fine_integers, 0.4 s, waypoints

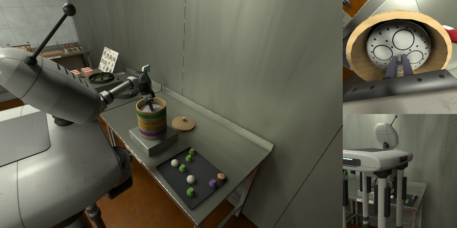R 621 422 272, 21 -6 -98, 25 97 -1, 15. Base. Camera 189 -452 872, 46 69 -56, 83 -56 -1
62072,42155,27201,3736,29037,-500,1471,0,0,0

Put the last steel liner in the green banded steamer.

62031,42140,26220,3735,29042,-490,0,-4,28,1
